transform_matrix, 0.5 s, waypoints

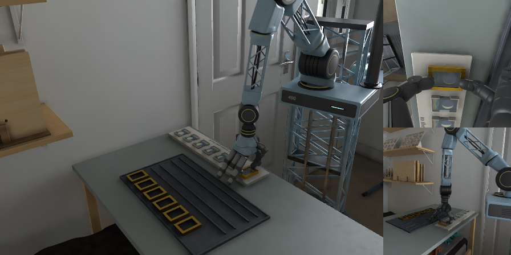R 486 -91 32, 0 0 -100, 97 -25 0, 50, tips 0 -38 155, 30 122 159, 0 35 156, -30 125 157. Base. Camera 1634 594 882, -68 -59 -43, -64 77 -3
matrix: 0.252 0.968 -0.002 0.486 0.968 -0.252 0.000 -0.091 0.000 -0.002 -1.000 0.032; gripper: 0.050; thumb: 0.000 -0.038 0.155; index: 0.030 0.122 0.159; middle: 0.000 0.035 0.156; ring: -0.030 0.125 0.157
base: 0.000 0.000 0.000

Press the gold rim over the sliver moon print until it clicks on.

matrix: 0.251 0.968 -0.001 0.487 0.968 -0.251 -0.005 -0.091 -0.005 0.000 -1.000 0.024; gripper: 0.059; thumb: 0.000 -0.043 0.169; index: 0.030 0.125 0.157; middle: 0.000 0.043 0.172; ring: -0.030 0.125 0.156
